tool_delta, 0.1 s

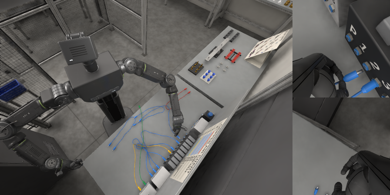R -413 1024 28, 85 35 40, -17 89 -43, 10, tips 14 24 91, 14 55 91, 5 37 62, -8 34 55, -18 34 49. L 269 1106 222, -24 67 -71, -50 -71 -50, 0, tips 14 -33 90, 16 -45 92, 5 -37 55, -8 -36 48, -18 -34 44. Base. Camera 1160, 2 89 46, 100 -2 0

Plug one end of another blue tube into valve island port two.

R500500500500500500501t499500500i500501500m500500500l500500499 L501500500502496493500t501496498i501504498m500500500r500500500l500499499 B500500500
